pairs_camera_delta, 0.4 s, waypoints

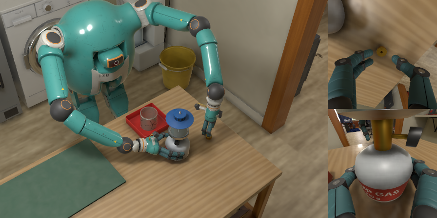R 55 158 1841, 93 2 37, 25 68 -69, 100, tips 0 -56 147, 12 61 148, -12 60 148. L 209 93 1893, -2 70 72, 46 -63 63, 40, tips 0 29 146, 12 -28 147, -12 -28 147. Base. Camera 1469, 3 -70 -71

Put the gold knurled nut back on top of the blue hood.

R: position x=-2 y=+5 z=+6 rotation rx=-0.1 ry=-0.4 rz=+0.5 grip=-15 thumb thumb_x=+0 thumb_y=+26 thumb_z=+0 index index_x=+0 index_y=-23 index_z=+2 middle middle_x=+0 middle_y=-23 middle_z=+1 | L: position x=+0 y=+21 z=+20 grip=-9 thumb thumb_x=+0 thumb_y=-7 thumb_z=-1 index index_x=+0 index_y=+6 index_z=-1 middle middle_x=+0 middle_y=+6 middle_z=-1 | base forward=+0 left=+0 turn_left=+0.0
